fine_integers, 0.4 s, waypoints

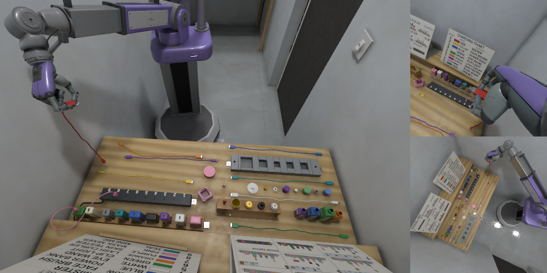R 686 -274 442, 6 31 -95, 99 -17 0, 0, tips 18 34 104, 19 61 105, 7 33 70, -8 29 64, -17 31 56. Base. Camera 1134 92 891, -55 4 -83, 9 100 -2
68625,-27402,44218,-22308,-18786,-3629,0,1814,3381,10418,1856,6124,10495,663,3275,7001,-780,2894,6393,-1700,3097,5631,0,0,0

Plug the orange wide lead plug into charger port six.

65073,-23063,45733,-22281,-18789,-3624,0,1805,4033,10012,2001,5370,10140,661,3279,7020,-862,2940,6263,-1661,3095,5773,-5,3,0
